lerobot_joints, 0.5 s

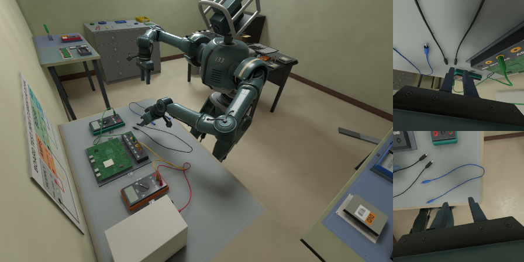R joints 105 67 -93 124 -84 91 -132, 385 -263 200, 10 2 -99, 16 -99 0, 46. L joints 72 28 -86 100 -117 49 6, 501 -38 83, 33 -56 -76, 92 38 12, 21. Torso joints 365. Base. Camera 741 715 709, -46 -59 -66, -82 57 6
{"right_j1.pos": 104.8, "right_j2.pos": 66.8, "right_j3.pos": -93.4, "right_j4.pos": 123.7, "right_j5.pos": -83.7, "right_j6.pos": 91.4, "right_j7.pos": -132.3, "right_grip.pos": 42, "left_j1.pos": 72.4, "left_j2.pos": 27.9, "left_j3.pos": -86.2, "left_j4.pos": 99.9, "left_j5.pos": -116.7, "left_j6.pos": 49.0, "left_j7.pos": 6.0, "left_grip.pos": 19, "t1.pos": 365.5, "forward.pos": 0.0, "left.pos": 0.0, "turn_left.pos": 0.0}

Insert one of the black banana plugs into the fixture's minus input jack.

{"right_j1.pos": 104.8, "right_j2.pos": 66.8, "right_j3.pos": -93.4, "right_j4.pos": 123.7, "right_j5.pos": -83.7, "right_j6.pos": 91.4, "right_j7.pos": -132.3, "right_grip.pos": 42, "left_j1.pos": 64.6, "left_j2.pos": 22.4, "left_j3.pos": -85.1, "left_j4.pos": 91.3, "left_j5.pos": -123.3, "left_j6.pos": 41.2, "left_j7.pos": 13.5, "left_grip.pos": 19, "t1.pos": 365.6, "forward.pos": -0.1, "left.pos": 0.2, "turn_left.pos": 0.0}
